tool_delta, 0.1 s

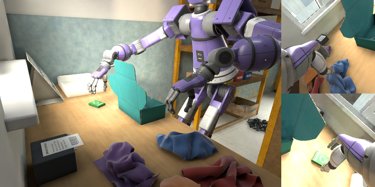R -232 327 986, -5 100 -8, -54 -10 -84, 73, tips 15 3 125, 21 90 126, 4 91 125, -13 92 121. L 143 262 595, -10 100 -2, 98 10 18, 44, tips 15 -18 124, 21 -77 125, 4 -77 125, -12 -77 122. Base. Camera 1155, 1 33 94, 100 -2 0

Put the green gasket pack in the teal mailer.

R500499500500500500500t500500500i500500500m500500500r500500500 L500500500500500500501t500500500i500500500m500500500r500500500 B500500500
